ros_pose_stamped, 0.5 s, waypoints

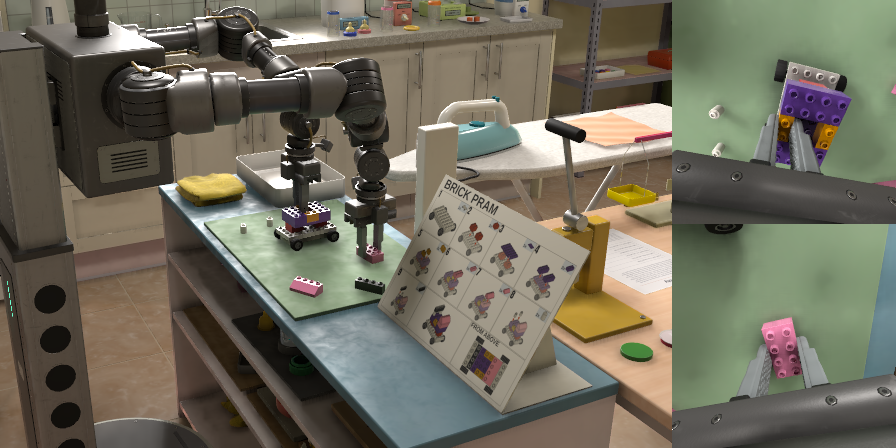R 568 -205 30, 0 0 -100, 100 5 0, 30. L 493 -21 87, 0 0 -100, 2 -100 0, 14. Base. Camera -427 -1751 842, 47 80 -38, 86 -51 0
right_pose: {position: {x: 0.5684, y: -0.2052, z: 0.0299}, orientation: {x: -0.688, y: -0.725, z: -0.001, w: 0.002}}
right_gripper: {position: 0.0302}
left_pose: {position: {x: 0.4927, y: -0.0207, z: 0.0873}, orientation: {x: 1.000, y: 0.012, z: 0.000, w: 0.001}}
left_gripper: {position: 0.0142}
base: {forward: 0.0000, left: 0.0000, turn_left: 0.000}

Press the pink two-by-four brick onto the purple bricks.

right_pose: {position: {x: 0.5685, y: -0.2054, z: 0.0297}, orientation: {x: -0.688, y: -0.725, z: -0.001, w: 0.002}}
right_gripper: {position: 0.0182}
left_pose: {position: {x: 0.4925, y: -0.0208, z: 0.0881}, orientation: {x: 1.000, y: 0.012, z: -0.001, w: 0.001}}
left_gripper: {position: 0.0258}
